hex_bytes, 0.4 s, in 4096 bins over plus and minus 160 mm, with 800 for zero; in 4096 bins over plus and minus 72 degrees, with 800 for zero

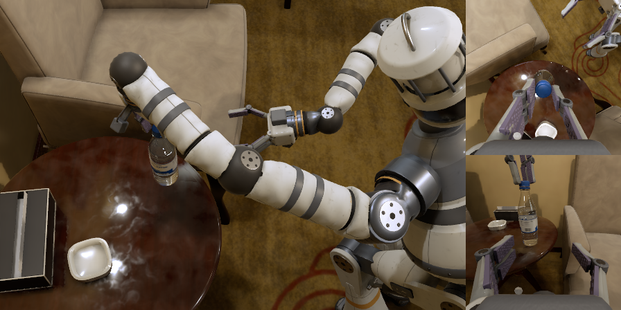R 28 1120 769, -97 22 -2, -3 0 100, 100. L -140 1008 706, 12 98 16, 79 0 -61, 30. Camera 1831, 2 85 53, 100 -3 0

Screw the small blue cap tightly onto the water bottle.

8007FF8018008008002B35D57307808C780445DD45
